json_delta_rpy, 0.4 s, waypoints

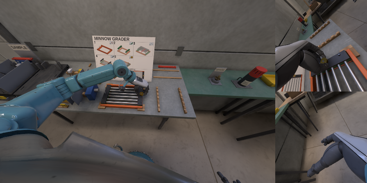R 212 -399 783, 84 22 -49, 0 -91 -42, 96, tips 15 -12 123, 21 106 124, 4 106 125. L 479 114 896, 0 0 -100, -43 90 0, 15, tips 19 -31 124, 25 -63 126, 5 -59 124. Base. Head 18 52. Camera 135 24 1369, 58 19 -79, 32 -95 0

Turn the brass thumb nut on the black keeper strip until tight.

{"right": {"position": {"x": -0.2, "y": -0.1, "z": 0.0}}, "left": {"position": {"x": -0.7, "y": -0.4, "z": 0.5}, "rotation": {"roll": 0.0, "pitch": -0.1, "yaw": -0.5}, "grip": 0.23, "thumb": {"thumb_x": 0.3, "thumb_y": 4.0, "thumb_z": 0.4}, "index": {"index_x": 0.2, "index_y": -4.1, "index_z": 0.4}, "middle": {"middle_x": 0.0, "middle_y": -3.4, "middle_z": 0.6}}, "base": {"forward": -0.1, "left": -0.1, "turn_left": 0.0}, "head": {"pan": -0.1, "tilt": 0.0}}
